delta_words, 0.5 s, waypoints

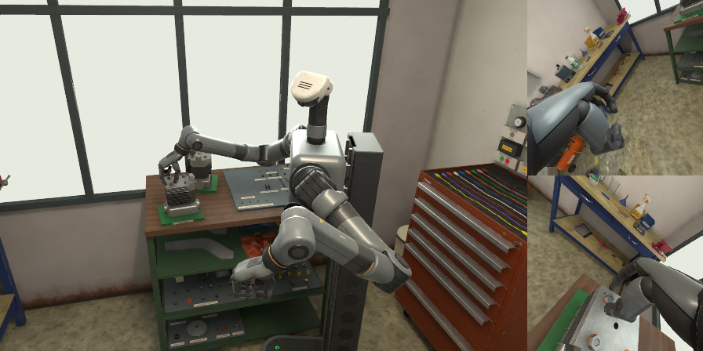R -393 766 1547, 0 100 1, -96 0 -28, 13, tips 17 26 124, 25 67 125, 6 44 75, -13 40 66. L -18 673 739, 0 100 0, 97 0 -25, 10, tips 18 -28 107, 26 -65 109, 6 -44 75, -13 -40 67. Camera 957, 1 43 90, 100 -2 0

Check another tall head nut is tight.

R right 1 down 3 away 1 tipaway 0 close 9t500503499i499489500m500500499r500500500 L right 0 cw 1 open 1t500500500i500500500m500500500r500500500
